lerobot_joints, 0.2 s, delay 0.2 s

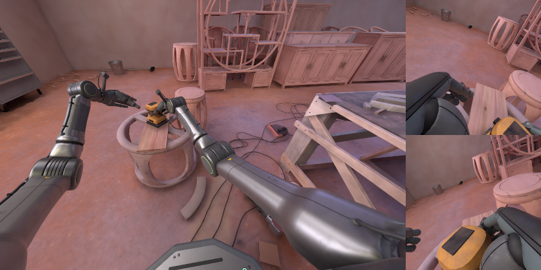R joints 68 -10 47 9 -47 64, 908 177 488, 25 78 -58, 95 -31 0, 64, tips 16 14 148, 25 97 149, 5 95 149, -15 97 145, -33 93 130. L joints 57 30 68 45 -74 54, 902 277 546, 24 -73 -64, -90 -41 14, 114, tips 18 13 147, 25 -124 148, 5 -125 149, -15 -125 145, -33 -123 122. Torso joints 160. Camera 141 -10 899, 77 -11 -63, -13 -99 0
{"right_j1.pos": 67.8, "right_j2.pos": -10.0, "right_j3.pos": 47.2, "right_j4.pos": 8.7, "right_j5.pos": -47.0, "right_j6.pos": 64.2, "right_grip.pos": 56, "right_thumb_x.pos": 16.4, "right_thumb_y.pos": 14.4, "right_thumb_z.pos": 147.8, "right_index_x.pos": 24.6, "right_index_y.pos": 97.3, "right_index_z.pos": 149.1, "right_middle_x.pos": 4.7, "right_middle_y.pos": 95.2, "right_middle_z.pos": 149.0, "right_ring_x.pos": -14.9, "right_ring_y.pos": 97.4, "right_ring_z.pos": 144.7, "right_little_x.pos": -32.9, "right_little_y.pos": 92.6, "right_little_z.pos": 130.2, "left_j1.pos": 57.1, "left_j2.pos": 30.1, "left_j3.pos": 68.3, "left_j4.pos": 44.8, "left_j5.pos": -73.7, "left_j6.pos": 54.5, "left_grip.pos": 100, "left_thumb_x.pos": 17.9, "left_thumb_y.pos": 12.6, "left_thumb_z.pos": 147.0, "left_index_x.pos": 25.1, "left_index_y.pos": -124.1, "left_index_z.pos": 148.4, "left_middle_x.pos": 4.7, "left_middle_y.pos": -124.5, "left_middle_z.pos": 149.1, "left_ring_x.pos": -14.9, "left_ring_y.pos": -125.3, "left_ring_z.pos": 144.7, "left_little_x.pos": -33.4, "left_little_y.pos": -123.0, "left_little_z.pos": 122.4, "t1.pos": 159.5}

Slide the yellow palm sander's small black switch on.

{"right_j1.pos": 67.2, "right_j2.pos": -10.1, "right_j3.pos": 46.3, "right_j4.pos": 8.7, "right_j5.pos": -45.7, "right_j6.pos": 63.9, "right_grip.pos": 43, "right_thumb_x.pos": 22.9, "right_thumb_y.pos": 56.4, "right_thumb_z.pos": 137.8, "right_index_x.pos": 25.0, "right_index_y.pos": 70.9, "right_index_z.pos": 145.1, "right_middle_x.pos": 5.6, "right_middle_y.pos": 81.6, "right_middle_z.pos": 145.4, "right_ring_x.pos": -15.4, "right_ring_y.pos": 92.8, "right_ring_z.pos": 144.5, "right_little_x.pos": -32.8, "right_little_y.pos": 92.5, "right_little_z.pos": 130.3, "left_j1.pos": 57.1, "left_j2.pos": 30.1, "left_j3.pos": 68.2, "left_j4.pos": 44.8, "left_j5.pos": -73.6, "left_j6.pos": 54.4, "left_grip.pos": 100, "left_thumb_x.pos": 17.9, "left_thumb_y.pos": 12.6, "left_thumb_z.pos": 147.0, "left_index_x.pos": 25.1, "left_index_y.pos": -124.1, "left_index_z.pos": 148.4, "left_middle_x.pos": 4.7, "left_middle_y.pos": -124.5, "left_middle_z.pos": 149.1, "left_ring_x.pos": -14.9, "left_ring_y.pos": -125.2, "left_ring_z.pos": 144.7, "left_little_x.pos": -33.4, "left_little_y.pos": -123.0, "left_little_z.pos": 122.4, "t1.pos": 159.7}
